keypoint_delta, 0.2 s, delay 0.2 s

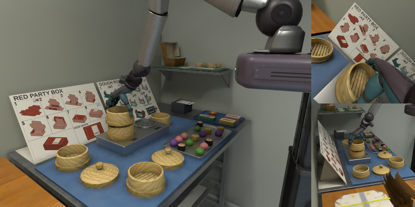R -165 298 947, 0 100 0, -89 0 45, 96, tips 14 -18 119, 21 111 120, 4 111 123, -13 108 121, -28 104 102. Base. Camera 471, 0 26 97, 100 -1 0

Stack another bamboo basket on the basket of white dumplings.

R503505503500501501500501501t498506501i499493503m501493502r501496501l500500500 B500500500
